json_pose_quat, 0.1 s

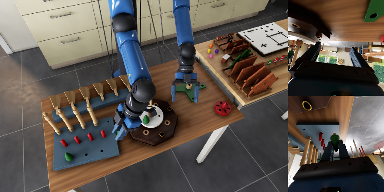R 450 -593 859, -17 -47 -87, 94 -35 0, 21. L 529 -252 805, 48 -60 -64, 77 63 -1, 94. Base. Camera 742 -764 1512, -41 45 -79, 74 67 -1
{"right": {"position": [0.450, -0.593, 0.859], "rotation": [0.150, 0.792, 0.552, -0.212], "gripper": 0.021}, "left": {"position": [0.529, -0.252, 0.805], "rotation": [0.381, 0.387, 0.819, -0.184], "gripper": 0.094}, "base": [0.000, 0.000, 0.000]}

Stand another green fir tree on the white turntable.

{"right": {"position": [0.480, -0.549, 0.863], "rotation": [0.144, 0.808, 0.528, -0.216], "gripper": 0.000}}
